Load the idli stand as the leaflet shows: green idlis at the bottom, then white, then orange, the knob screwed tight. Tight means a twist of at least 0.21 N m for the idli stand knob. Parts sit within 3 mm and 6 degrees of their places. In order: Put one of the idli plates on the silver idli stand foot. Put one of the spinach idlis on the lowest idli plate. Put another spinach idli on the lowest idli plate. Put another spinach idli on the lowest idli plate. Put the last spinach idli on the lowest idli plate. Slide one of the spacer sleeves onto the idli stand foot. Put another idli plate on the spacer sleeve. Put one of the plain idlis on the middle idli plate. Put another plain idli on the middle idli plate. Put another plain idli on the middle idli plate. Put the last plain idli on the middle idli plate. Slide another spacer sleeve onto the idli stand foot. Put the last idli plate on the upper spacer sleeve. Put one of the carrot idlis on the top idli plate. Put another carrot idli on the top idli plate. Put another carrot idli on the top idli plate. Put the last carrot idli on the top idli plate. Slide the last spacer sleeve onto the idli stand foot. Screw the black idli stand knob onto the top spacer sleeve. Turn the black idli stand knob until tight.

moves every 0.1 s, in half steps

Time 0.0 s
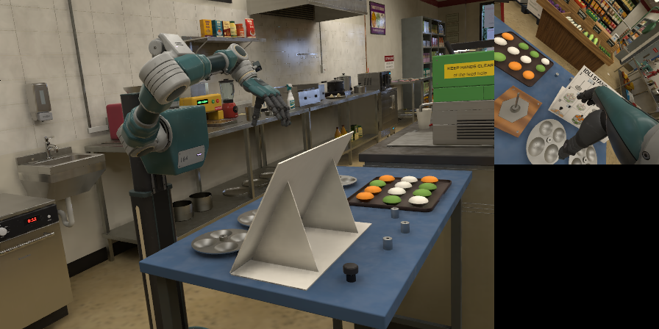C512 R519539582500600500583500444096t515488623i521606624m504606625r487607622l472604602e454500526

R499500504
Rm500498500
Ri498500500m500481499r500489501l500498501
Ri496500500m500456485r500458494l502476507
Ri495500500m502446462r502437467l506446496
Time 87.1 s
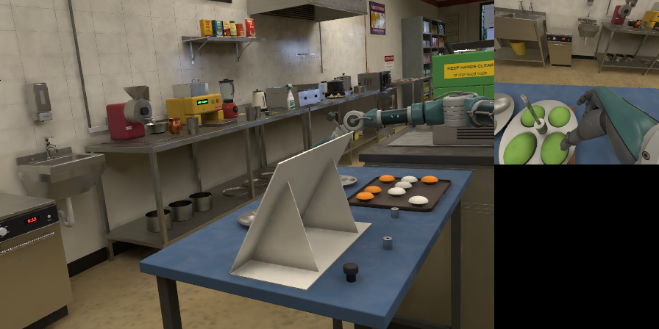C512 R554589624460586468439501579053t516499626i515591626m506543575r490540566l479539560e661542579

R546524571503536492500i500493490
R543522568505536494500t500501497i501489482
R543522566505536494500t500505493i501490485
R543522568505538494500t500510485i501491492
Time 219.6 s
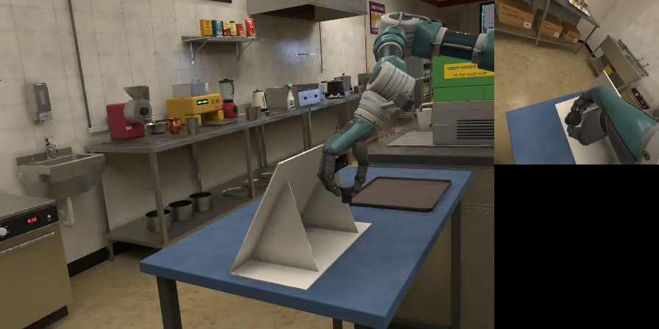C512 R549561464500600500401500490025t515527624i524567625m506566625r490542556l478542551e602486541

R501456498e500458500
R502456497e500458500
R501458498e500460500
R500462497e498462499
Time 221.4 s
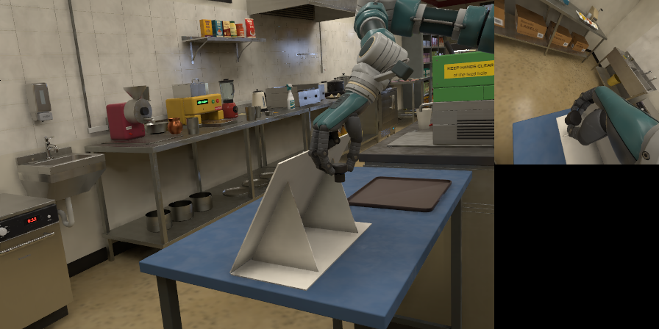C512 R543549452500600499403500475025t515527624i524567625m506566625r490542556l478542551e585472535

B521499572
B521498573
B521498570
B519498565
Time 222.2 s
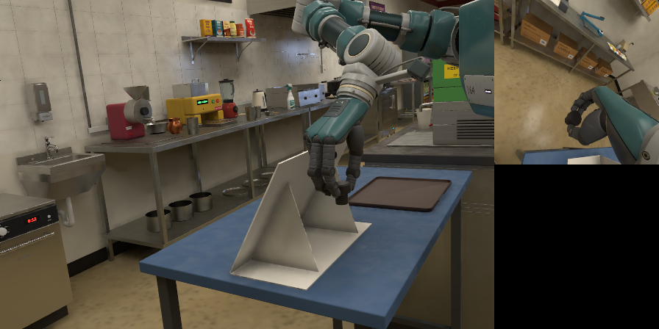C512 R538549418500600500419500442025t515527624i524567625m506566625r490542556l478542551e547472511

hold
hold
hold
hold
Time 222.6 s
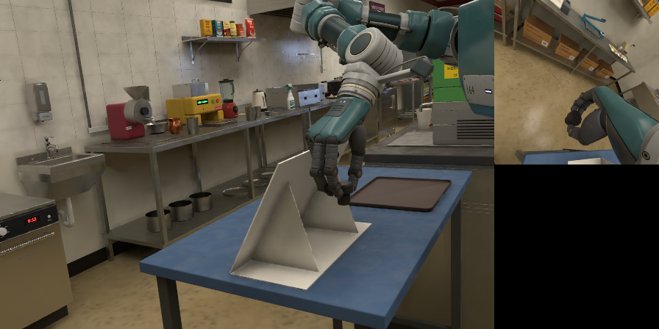C512 R539549418500600500419500441025t515527624i524567625m506566625r490542556l478542551e546472510

hold
R500478503
R501452511
R500436533500504500500
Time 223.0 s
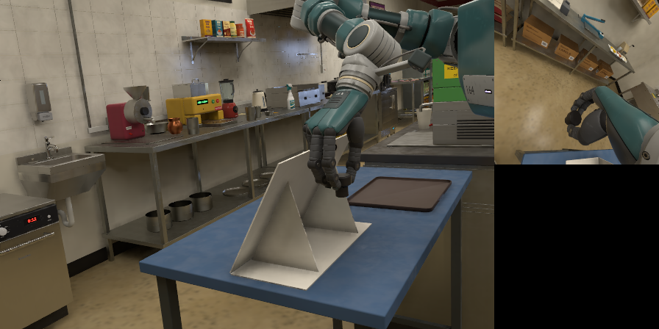C512 R538544419500600500419500441025t515527624i524567625m506566625r490542556l478542551e547469512

R496432555500508500500
R492440577500512500500
R491454591500516500500
R492468600500520500500
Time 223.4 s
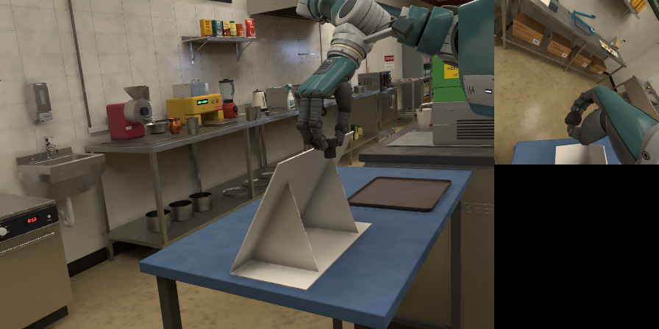C512 R536532435500600499414499449025t515527624i524567625m506566625r490542556l478542551e553462529

R489478603501520498500
R489486603503522500500e546494588
R490490601503524500500e551496585
R495492602502524501500e555506583
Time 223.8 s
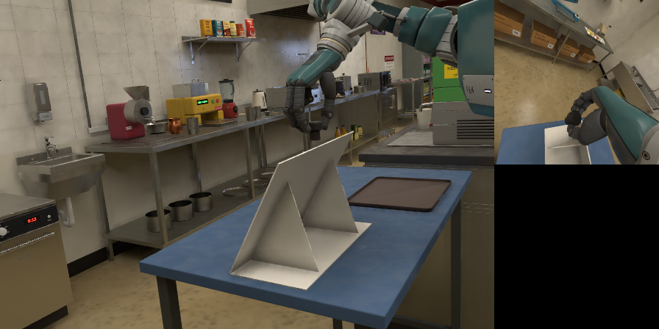C512 R534528458500600499407500464025t515527624i524567625m506566625r490542556l478542551e564461548

R495496605500524500500e561514582
R498498604501526498500
R501500604503528500500
R505502602503528500500
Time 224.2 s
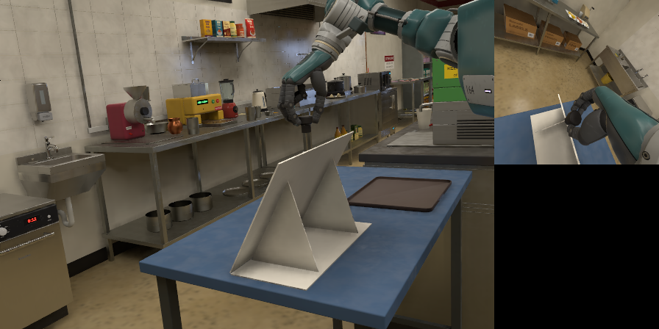C512 R533527481500600499402500483025t515527624i524567625m506566625r490542556l478542551e578465566

R509504603501528498500
R512506603500528500500e581536562
R514508604502528501500e584538555
R518510602503528500500e585546550
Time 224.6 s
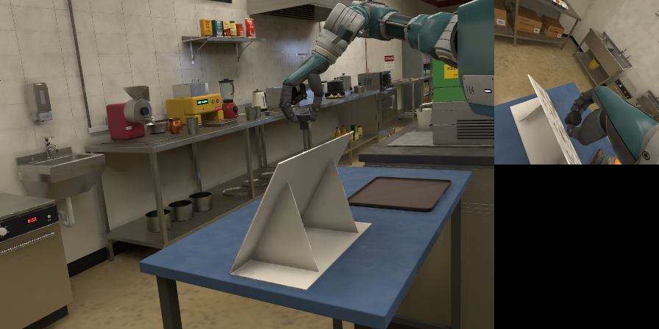C512 R535529505500600499400500504025t515527624i524567625m506566625r490542556l478542551e595472579

R518512602503530500500e586552546
R519516600502530501500e588556537
R519516600500528500500t502513497m500493497r500501500
R518516602501528498500
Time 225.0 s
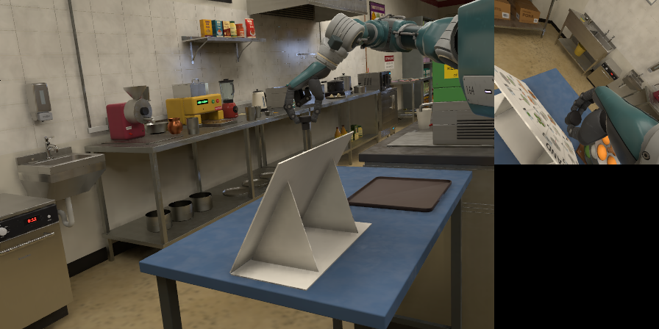C512 R539532527500600499403500526025t515527624i524567625m506566625r490542556l478542551e614485587

R515518602503528500500
R514522599503526500500
R513522601502526501500
R513522601500526500500
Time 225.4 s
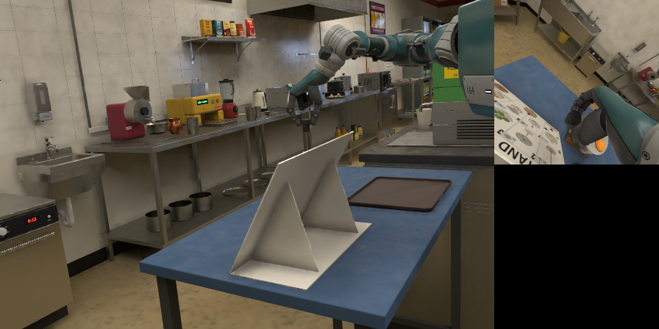C512 R541537550500600500411500545025t516527624i524566625m506565625r490543556l478542551e630497589

R510524601500524500500
R509526600503522500500
R506526600503522500500e539532492
R504528599502522501500
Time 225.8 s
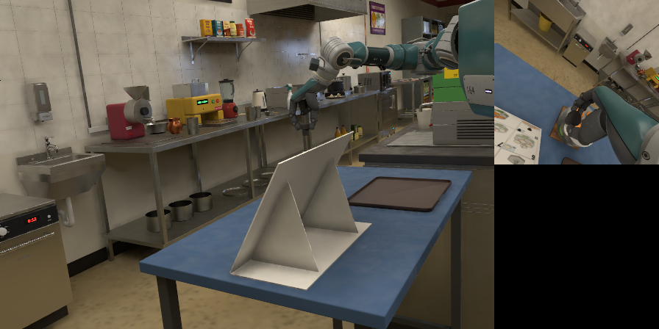C512 R543543573500600500420500560025t516526624i524566625m506565625r490543556l478542551e641504588

R504530599502520501500
R507534599500516500500
R505534595500512500500
R504536586e512508497
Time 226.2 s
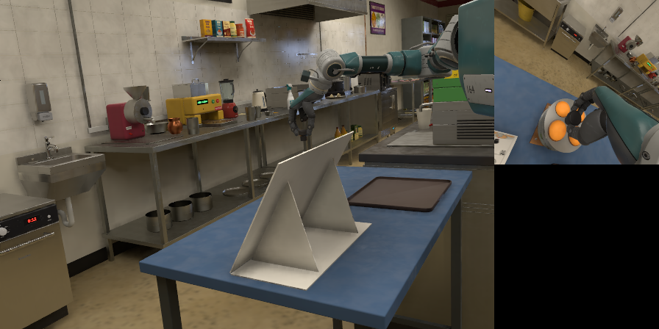C512 R544550595500600499428501569025t516526624i524566625m506565625r490543556l478542551e645506587

R504536574e510510497
R503536548e504506498
R503530522
R501516506
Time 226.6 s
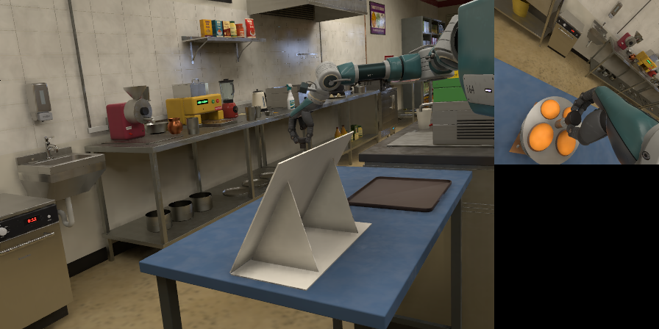C512 R544558607500600500428501569025t516526624i524566625m506565625r490543556l478542551e646507587

R501504498502500501500
hold
hold
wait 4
R502502497501500498500
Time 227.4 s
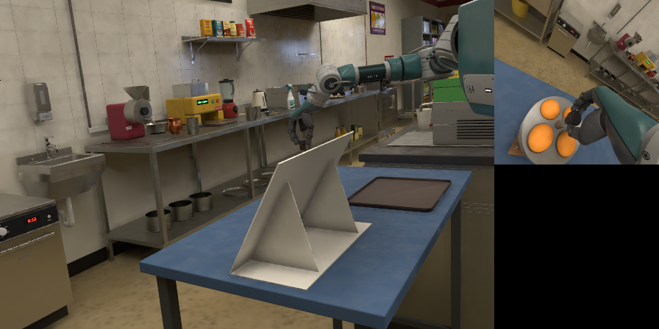C512 R544559607500600500428500569025t516526624i524566625m506565625r490543556l478542551e646507587

R502506497
R502508497500500497500t500513497m500494498
R502508497
R502508497
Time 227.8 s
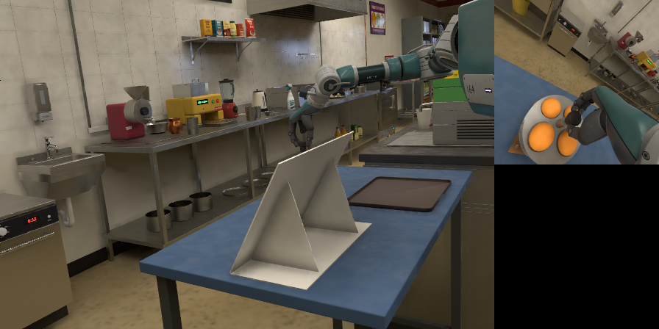C512 R544561607502600500428501569025t515526624i524566625m506565625r490543556l478542551e645506587

R501508498e496490502
Re496490502
hold
R502498497
hold
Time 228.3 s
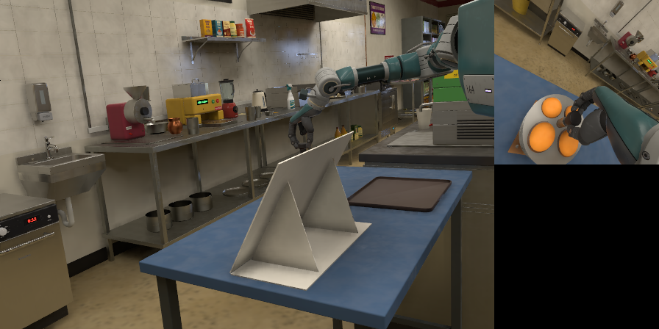C512 R544562607502600500428501569025t515526624i524566625m506566625r490543556l478542551e645505587

hold
hold
R502502497
R502506497
hold
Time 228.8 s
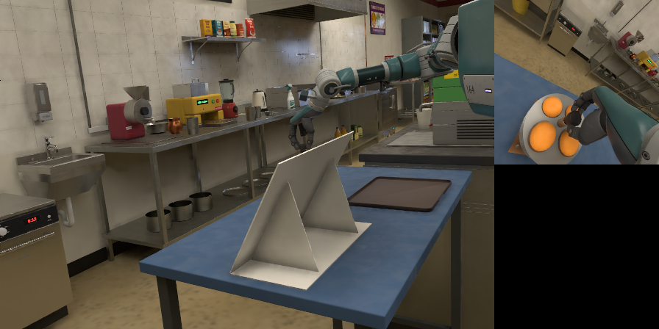C512 R544563607502600500428501569025t515526624i524566625m506566625r490543556l478542551e645505587

R501502498
hold
hold
R501500498500508500500
R501500498500520500500t501512497i499495499m500495498
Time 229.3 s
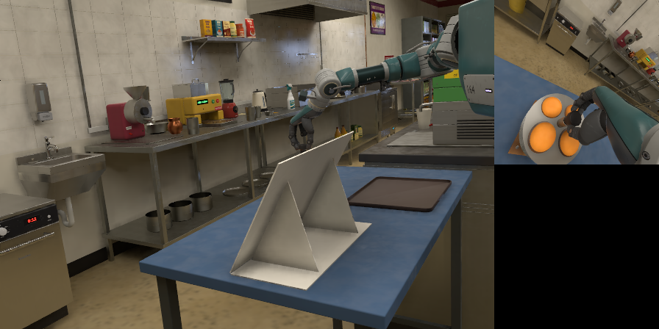C512 R544563607501600500431501573025t515526624i524566625m507566625r490543556l478542551e645504587

R501498498500542500500
R501498498500566500500
R500498497501584498500
R500498497501594498500t502511497
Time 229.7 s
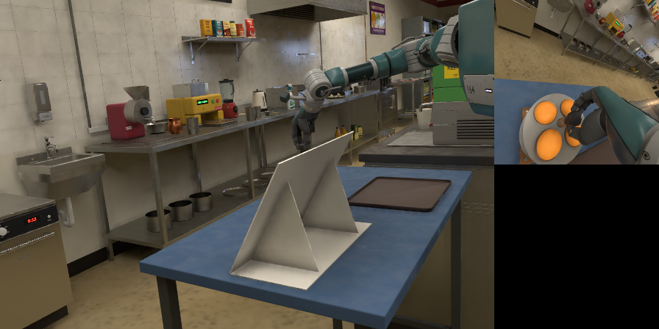C512 R544563607501600499476501597025t514526624i524566625m507566625r490543556l478542551e635499589

R501498498500598500500
R501498498500600500500
R502498497498602499500
R502498497500602497500
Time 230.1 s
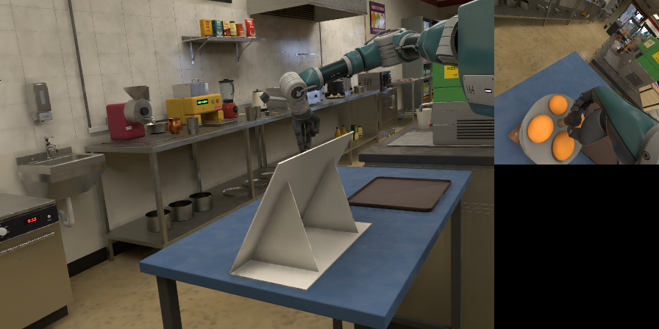C512 R544563607500600498549502587025t514526624i524566625m507566625r490543556l478542551e615492588

R502498497500600497500
R502498497500600500500
R502498497499600502500
R502498497499600502500e440502479
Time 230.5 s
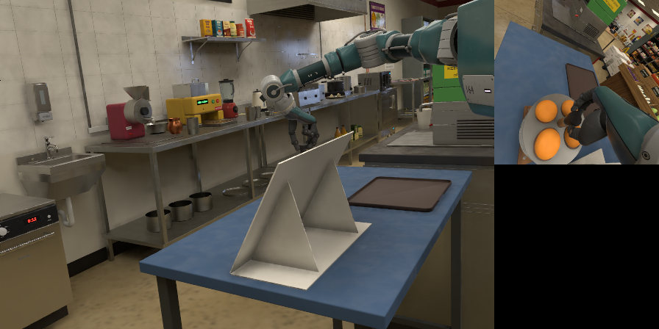C512 R545563607499600498595502531025t514526624i524566625m507566625r490543556l478542551e600492585

R501498496500600500500t504512498m500496499
R501496496500600500500
R501498496499600502500
R502498497499600502500
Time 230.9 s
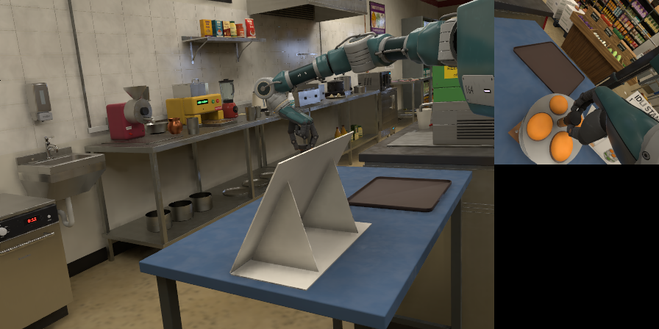C512 R544563607498600500590501457025t515527624i524567625m507566625r490543556l478542551e592494581

R504498495499600502500
R504498495499600502500
R502498497500600500500e529504512
R502498497502600501500
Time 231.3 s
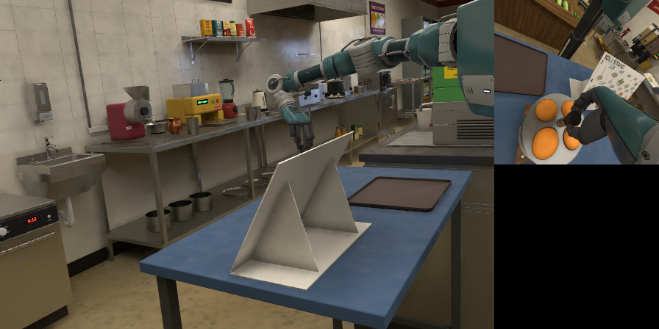C512 R544563607499600501536501407025t516526624i524567625m507566625r490543556l478542551e595496583

R502498494502598501500
R504498495500598503500
R502498497500600503500
R502498497500600503500
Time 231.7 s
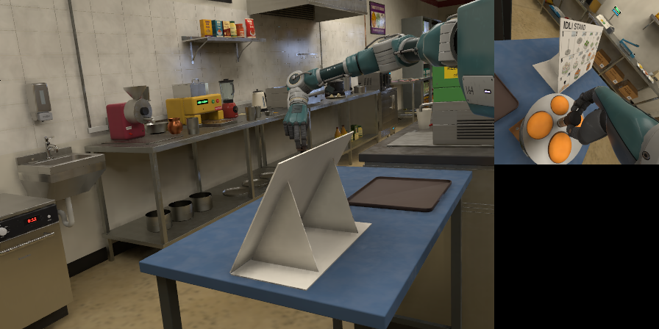C512 R544563607500600502463502407025t516526624i524566625m507566625r490543556l478542551e614496588

R501498496500600503500
R501498496500600503500
R501498496500596503500
R501498496502592501500
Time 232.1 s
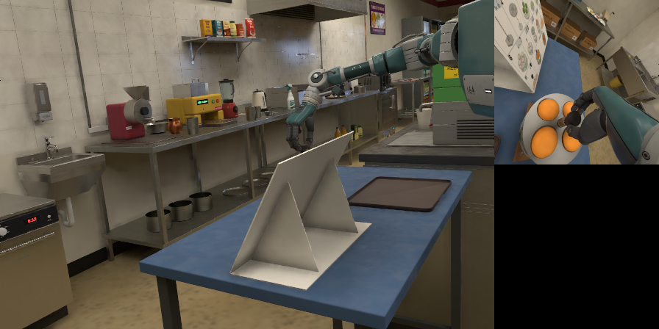C512 R544563607501600502410502455025t516526624i524566625m507566625r490543556l478542551e636497589

R501498496502584501500
R501498496502574501500
R501498496500546503500
R499496494500518503500
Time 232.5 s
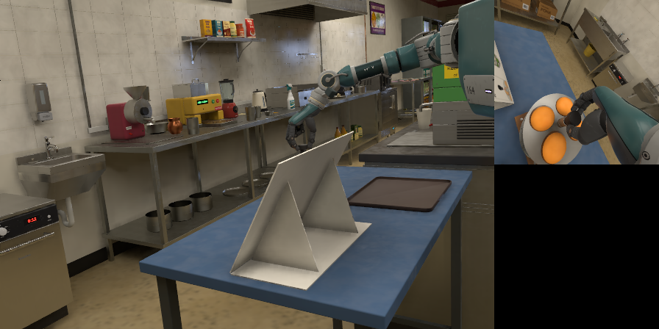C512 R544563607501600501400501498025t515526624i524566625m507566625r490543556l478542551e645496588

hold
hold
R499498494503494500500t501510497i499496499
R499498494502486501500t501504499i500498500m500498500
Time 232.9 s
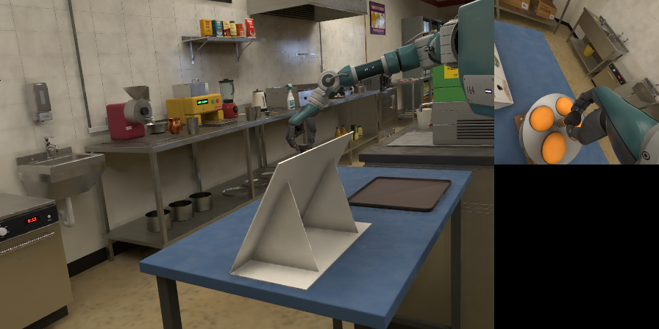C512 R544563607501600502400501496025t515526624i523566625m507566625r490543556l478542551e645496588

R499498494502462501500t500499500i500501500m500501500
R501498496500438500500
R501500496500420500500t500499500i500502500m500502500
R500500497500408500500t499498500i500503500m500503500
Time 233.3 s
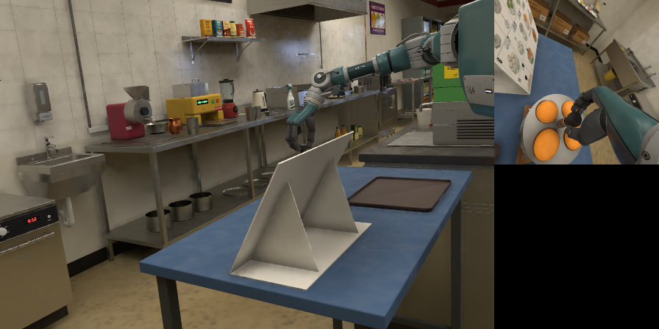C512 R544563607500600502413501450030t516523625i524568625m507568625r490543556l478542551e638497589

R500498497500402500500t499497500i500503500m500503500
R502498497500400500500
R504500495500400500500t500499500e388496495
R504500495501400498500m500501500r500499504l501499503
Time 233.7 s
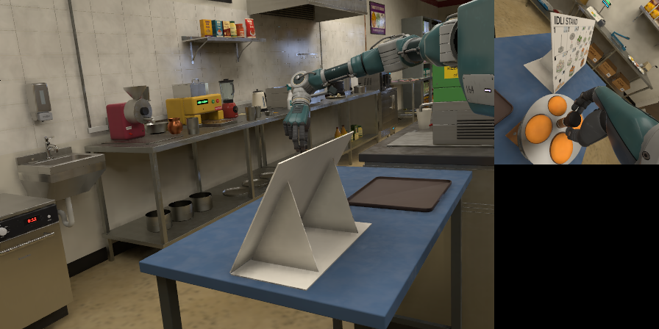C512 R544563607498600501470501404034t515521625i524570625m507570625r490543556l478542551e618497589

R504496498501400498500t500501500l500499503
R507500498501400498500r500497504l501498506
R505498496501400498500i500501500r500499505l500499503e408500469
R507498498502398497500r500499505l500500503
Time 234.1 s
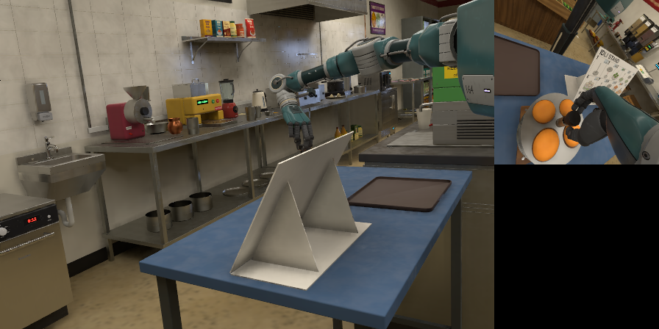C512 R544564607496600500544501410034t515522625i524571625m507571625r490540562l478540556e598497584

R507496498504398498500r500500504l500500502
R507500498502400497500
R507498500502400497500l501500501
R506498499501400498500r500500501l501500501
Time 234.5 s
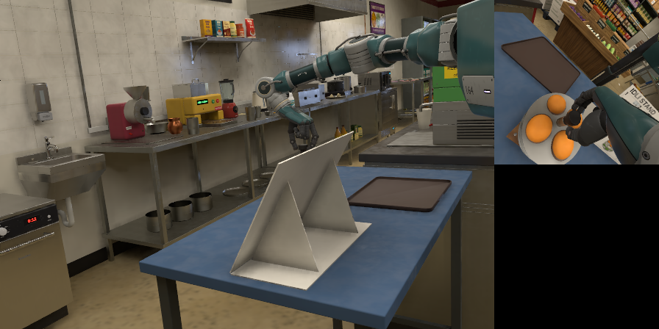C512 R544563607498600498594502465034t515522625i524571625m507571625r490540565l478540558e592495581

R506498499503400500500
R504498498502400501500e521484511
R503498500500400500500l500499501
R501500498500402500500
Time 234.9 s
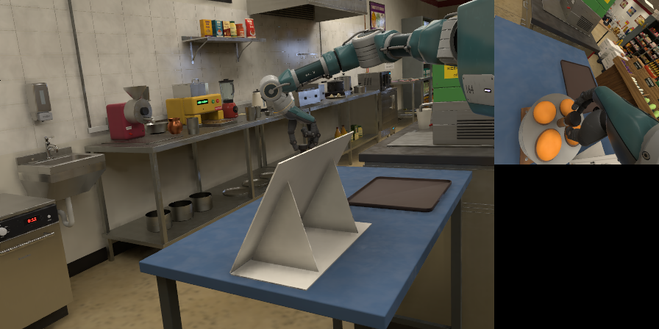C512 R544563607499600497592502539034t515522625i524571625m507571625r490540566l479539559e598491584

R501500498502402501500
R501498498502400501500
R502498497500400500500
R502500497500402500500
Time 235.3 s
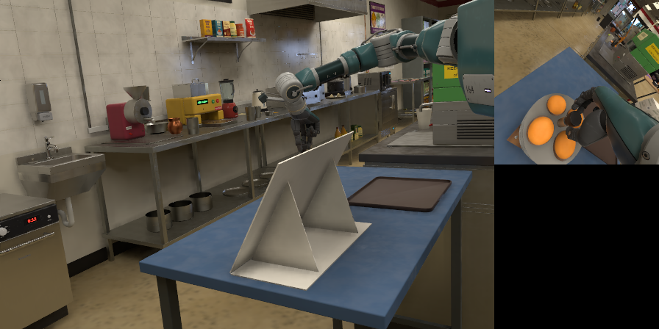C512 R544563607500600497549502587034t515522625i524571625m507571625r490540566l478539559e612492588

R501498498502402501500
R501498498502402501500
R501498498500400500500
R501498498500400500500
